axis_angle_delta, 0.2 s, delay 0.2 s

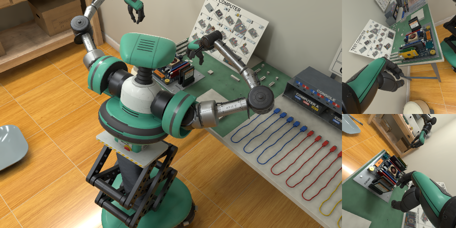R 426 -59 1028, 23 -1 -97, 25 97 5, 45, tips 14 17 124, 23 76 125, 6 77 125, -10 41 66, -22 39 59. L 543 403 1023, 0 1 -100, -26 97 0, 6, tips 15 -37 125, 23 -57 126, 6 -57 125, -10 -40 66, -21 -39 60. Base. Camera -629 -651 1964, 55 39 -74, 57 -82 -1

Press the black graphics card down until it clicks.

right position: -0.8 -7.9 1.5; rotation: -0.24 0.97 0.02 1.0; thumb: 0.0 0.0 0.0; little: 0.0 0.0 0.0
left position: 0.0 0.0 0.0; rotation: 0.96 -0.26 0.04 0.1; gripper: 0.6; thumb: 0.0 0.0 0.0; middle: 0.0 -0.1 0.1; ring: 0.0 0.0 0.0; little: 0.0 0.0 0.0
base: 0.0 0.0 0.0
